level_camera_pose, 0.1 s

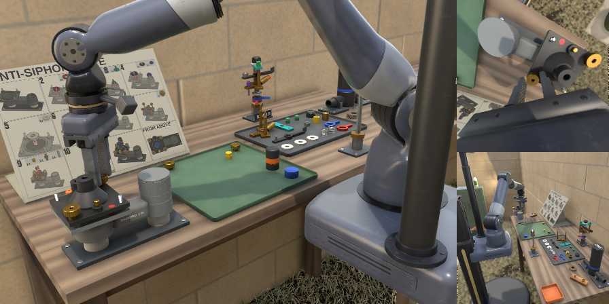R -243 323 718, 0 100 0, -18 0 -98, 31. Base. Camera 443, -2 37 93, 100 4 0
R439581430500600500482500402031 B500500500

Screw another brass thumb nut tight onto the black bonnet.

R439581430500600500485500401031
